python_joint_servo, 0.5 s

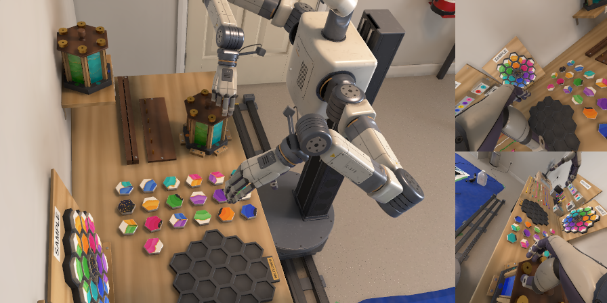R joints 105 26 -93 120 91 -51 21, 385 67 175, 0 0 -100, 23 97 0, 34, tips 15 22 125, 24 72 125, 6 72 126, -10 40 66, -22 39 60. L joints 88 93 -52 105 92 -89 13, 429 499 308, 0 0 -100, -100 0 0, 96, tips 15 12 123, 21 -106 124, 4 -106 125, -13 -107 122, -28 -104 102. Torso joints 625. Base. Camera 723 1140 1197, -22 -64 -74, -97 21 11
right.servo_j([1.830, 0.459, -1.622, 2.096, 1.587, -0.897, 0.364])
right.gripper.move(0.034)
right.move_thumb(0.015, 0.022, 0.125)
right.move_index(0.024, 0.072, 0.125)
right.move_middle(0.006, 0.072, 0.126)
right.move_ring(-0.010, 0.040, 0.066)
right.move_little(-0.022, 0.039, 0.060)
left.servo_j([1.540, 1.623, -0.908, 1.835, 1.600, -1.550, 0.223])
left.gripper.move(0.096)
left.move_thumb(0.015, 0.012, 0.123)
left.move_index(0.021, -0.106, 0.124)
left.move_middle(0.004, -0.106, 0.125)
left.move_ring(-0.013, -0.107, 0.122)
left.move_little(-0.028, -0.104, 0.102)
torso.move(0.625)
base.move(0.000, 0.000, 0.000)

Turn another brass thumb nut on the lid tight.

right.servo_j([1.566, 0.295, -1.375, 1.714, 2.094, -1.355, -0.895])
right.move_little(-0.021, 0.039, 0.060)
left.servo_j([1.539, 1.623, -0.908, 1.834, 1.600, -1.549, 0.222])
